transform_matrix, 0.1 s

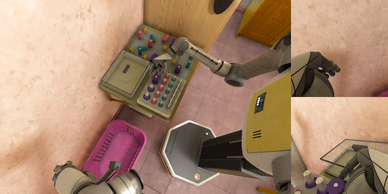R 505 -229 108, -14 69 -71, 98 21 2, 20, tips 15 26 134, 17 76 135, 7 48 68, -11 47 60. L 579 345 380, 0 0 -100, -100 0 0, 104, tips 9 10 133, 25 -112 135, 6 -113 135, -11 -113 131. Base. Camera 426 245 950, 10 -36 -93, -93 -35 3
right matrix: -0.161 0.978 -0.135 0.505 0.692 0.210 0.691 -0.229 0.704 0.018 -0.710 0.108; gripper: 0.020; thumb: 0.015 0.026 0.134; index: 0.017 0.076 0.135; middle: 0.007 0.048 0.068; ring: -0.011 0.047 0.060
left matrix: 0.001 -1.000 -0.002 0.579 -1.000 -0.001 -0.001 0.345 0.001 0.002 -1.000 0.380; gripper: 0.104; thumb: 0.009 0.010 0.133; index: 0.025 -0.112 0.135; middle: 0.006 -0.113 0.135; ring: -0.011 -0.113 0.131
base: 0.000 0.000 0.000

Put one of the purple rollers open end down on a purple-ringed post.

right matrix: -0.160 0.978 -0.136 0.505 0.692 0.210 0.691 -0.229 0.704 0.017 -0.710 0.109; gripper: 0.021; thumb: 0.015 0.025 0.134; ring: -0.011 0.046 0.061
left matrix: 0.001 -1.000 -0.001 0.579 -1.000 -0.001 -0.001 0.345 0.001 0.001 -1.000 0.380
